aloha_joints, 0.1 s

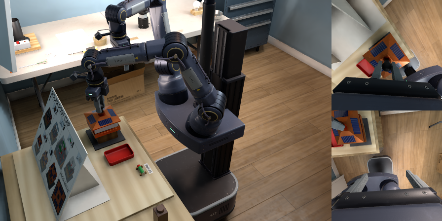R joints -23 1 10 96 -17 94 33, 329 -147 265, 0 0 -100, 0 -100 0, 110. L joints -42 40 -20 69 -6 82 165, 496 12 174, 0 0 -100, -67 -74 0, 25. Torso joints 419. Base. Camera 731 1054 978, -36 -69 -62, -88 47 -1
[-0.737, 0.695, -0.341, 1.209, -0.100, 1.424, 2.877, 0.23, -0.396, 0.018, 0.167, 1.678, -0.298, 1.635, 0.573, 1.00, 0.419, 0.000, 0.000, 0.000]

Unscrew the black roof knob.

[-0.787, 0.709, -0.433, 1.210, -0.042, 1.421, 3.006, 0.18, -0.396, 0.018, 0.167, 1.678, -0.297, 1.636, 0.572, 1.00, 0.419, 0.000, 0.000, 0.000]
